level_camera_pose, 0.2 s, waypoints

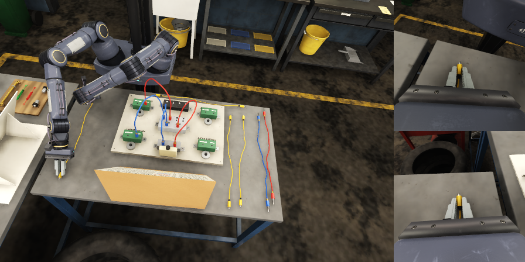R -530 1110 486, -1 70 -71, -100 0 1, 12. L -496 1110 992, -8 70 71, 99 0 11, 12. Base. Camera 1108, 9 82 57, 99 -10 0
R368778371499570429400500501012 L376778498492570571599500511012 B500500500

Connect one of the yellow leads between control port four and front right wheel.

R370773376499571430400501502000 L384768498499572569600500501000 B500499500
